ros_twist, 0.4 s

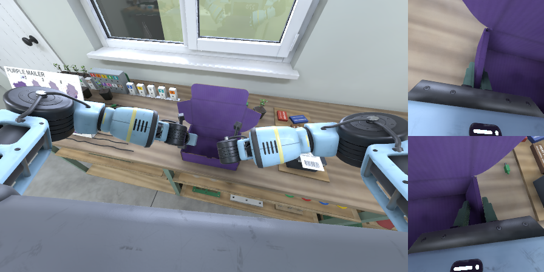R 525 -120 53, 64 -32 -70, -14 -94 30, 29. L 550 115 26, 53 -6 -85, -13 -99 -1, 9. Base. Head 5 52. Camera 154 6 566, 62 5 -78, 9 -100 0

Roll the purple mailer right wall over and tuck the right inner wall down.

right_twist: {linear: {x: 0.007, y: -0.003, z: 0.043}, angular: {x: 0.03, y: -0.05, z: 0.04}}
right_gripper: {position: 0.023}
left_twist: {linear: {x: 0.012, y: 0.000, z: 0.018}, angular: {x: 0.00, y: 0.00, z: 0.03}}
left_gripper: {position: 0.000}
cmd_vel: {linear: {x: 0.000, y: 0.000}, angular: {z: 0.000}}
head: {pan: 0.00, tilt: 0.00}
